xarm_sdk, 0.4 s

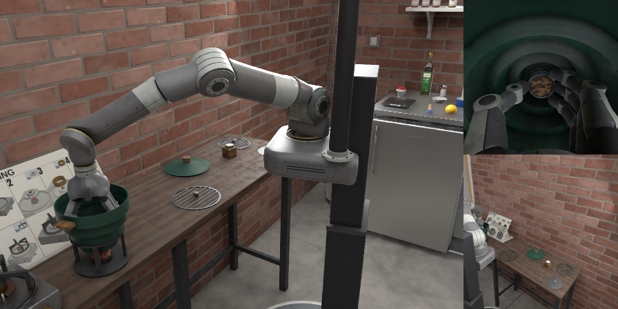R 587 447 118, -1 0 -100, -81 -58 1, 50, tips 0 -36 176, 30 25 177, 0 38 179, -30 27 177. Camera -157 1295 762, 32 -87 -37, -94 -34 -2
arm.set_servo_cartesian([586.7, 447.0, 118.0, 179.7, 0.0, -54.6])
arm.set_gripper_position(279)
arm.move_thumb(0.0, -35.6, 176.0)
arm.move_index(30.3, 25.5, 177.0)
arm.move_middle(0.0, 37.7, 178.8)
arm.move_ring(-30.3, 27.2, 177.0)

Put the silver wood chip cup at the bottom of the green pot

arm.set_servo_cartesian([586.5, 446.5, 117.1, 179.8, 0.0, -54.6])
arm.set_gripper_position(340)
arm.move_thumb(0.0, -41.8, 175.9)
arm.move_index(30.3, 30.7, 177.1)
arm.move_middle(0.0, 43.4, 178.7)
arm.move_ring(-30.3, 32.4, 177.2)
